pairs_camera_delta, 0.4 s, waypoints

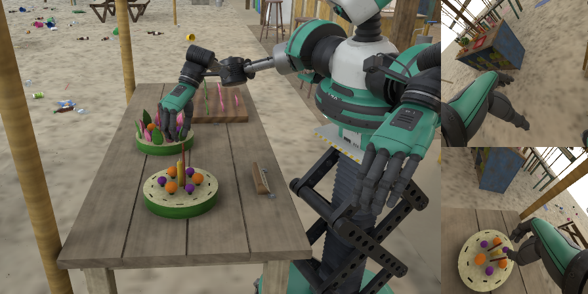R -112 -34 1029, -1 90 43, -64 32 -70, 22, tips 15 28 124, 23 65 125, 6 66 125, -9 40 66, -21 39 60. L 256 64 607, 0 89 45, 73 -31 61, 96, tips 15 12 123, 21 -106 124, 4 -106 125, -13 -107 122, -28 -104 102. Base. Camera 612, 0 -89 -45

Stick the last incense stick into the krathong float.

R: position x=-80 y=-64 z=+73 rotation rx=+1.1 ry=-6.7 rz=-3.7 grip=+1 thumb thumb_x=+0 thumb_y=-1 thumb_z=+0 index index_x=+0 index_y=+1 index_z=+0 middle middle_x=+0 middle_y=+0 middle_z=+0 ring ring_x=+0 ring_y=+0 ring_z=+0 little little_x=+0 little_y=+0 little_z=+0 | L: position x=+0 y=+0 z=+0 | base forward=+0 left=+0 turn_left=+0.0
